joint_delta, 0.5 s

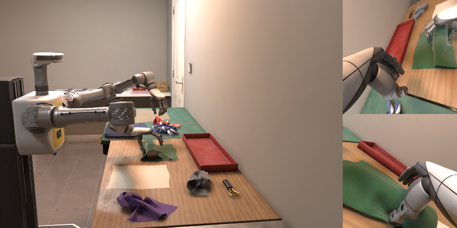R joints 90 38 -83 119 -151 91 -77, 605 -2 42, 43 2 -90, 90 2 43, 84, tips 10 1 134, 25 101 135, 7 101 136, -12 101 131. L joints 66 70 -41 108 94 -72 3, 655 263 174, 0 0 -100, -65 76 0, 31, tips 15 -27 134, 25 -74 135, 7 -74 135, -11 -74 131. Torso joints 554. Base. Camera 522 -1627 571, 11 97 -21, 99 -11 1

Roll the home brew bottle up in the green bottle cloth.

R495489480521440532526499t500500500r500499500 L500499500499500500500500t500500500i500500500m500500500
